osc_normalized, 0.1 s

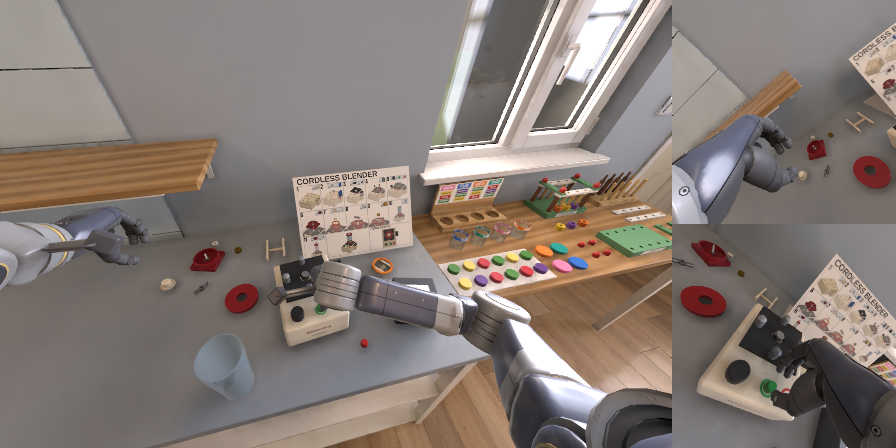R 464 -18 126, 1 0 -100, 100 9 1, 26, tips 15 26 124, 24 67 125, 6 67 125, -10 40 62, -22 39 57. L 477 322 337, 34 2 -94, -94 -8 -34, 26, tips 15 -26 125, 24 -68 126, 6 -67 125, -10 -40 66, -22 -39 60. Base. Head -7 39. Camera 118 -9 656, 76 -10 -64, -13 -99 0

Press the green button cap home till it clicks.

[0.013, -0.005, -0.002, 0.000, 0.001, -0.075, 0.46, 0.000, 0.000, 0.000, 0.000, 0.000, 0.000, 0.000, 0.000, 0.000, 0.000, 0.000, 0.000, 0.000, 0.000, 0.000, 0.000, 0.000, 0.000, 0.000, 0.000, 0.000, 0.46, 0.000, 0.000, 0.000, 0.000, 0.000, 0.000, 0.000, 0.000, 0.000, 0.000, 0.000, 0.000, 0.000, 0.000, 0.000, 0.000, 0.000, 0.000, 0.000, 0.000]
